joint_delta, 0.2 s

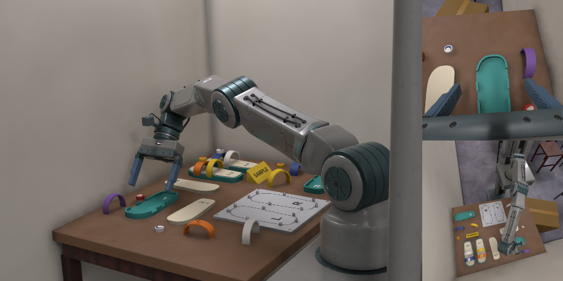R joints 20 72 -17 37 48 94 53, 703 -170 65, -2 60 -80, 100 3 0, 107. Torso joints 485. Base. Camera -406 1165 665, 54 -79 -27, -83 -55 -5

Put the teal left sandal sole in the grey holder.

R485494503544501467484491 B500500500
